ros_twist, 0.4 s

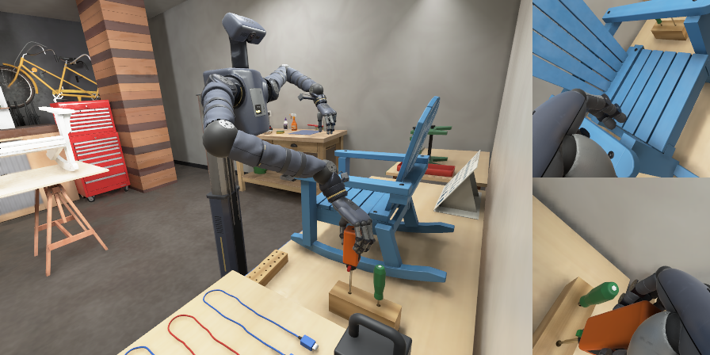R 550 -374 242, -6 -12 -99, 94 -33 -2, 37, tips 15 18 125, 20 69 125, 4 71 125, -13 69 122, -28 66 109. L 352 274 474, 0 0 -100, -67 74 0, 73, tips 15 -3 125, 23 -90 126, 6 -91 125, -10 -40 66, -22 -40 59. Base. Camera 593 -1062 664, -38 87 -30, 92 38 -7

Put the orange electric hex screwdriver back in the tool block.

right_twist: {linear: {x: -0.001, y: 0.000, z: -0.024}, angular: {x: 0.00, y: 0.00, z: 0.00}}
right_gripper: {position: 0.022}
right_thumb: {thumb_x: 0.000, thumb_y: 0.000, thumb_z: 0.000}
right_index: {index_x: 0.000, index_y: 0.000, index_z: 0.000}
right_middle: {middle_x: 0.000, middle_y: 0.000, middle_z: 0.000}
right_ring: {ring_x: 0.000, ring_y: 0.000, ring_z: 0.000}
right_little: {little_x: 0.000, little_y: 0.000, little_z: 0.000}
left_twist: {linear: {x: 0.000, y: 0.000, z: 0.000}, angular: {x: 0.00, y: 0.00, z: 0.00}}
left_gripper: {position: 0.073}
left_thumb: {thumb_x: 0.000, thumb_y: 0.000, thumb_z: 0.000}
left_index: {index_x: 0.000, index_y: 0.000, index_z: 0.000}
left_middle: {middle_x: 0.000, middle_y: 0.000, middle_z: 0.000}
left_ring: {ring_x: 0.000, ring_y: 0.000, ring_z: 0.000}
left_little: {little_x: 0.000, little_y: 0.000, little_z: 0.000}
cmd_vel: {linear: {x: 0.000, y: 0.000}, angular: {z: 0.000}}
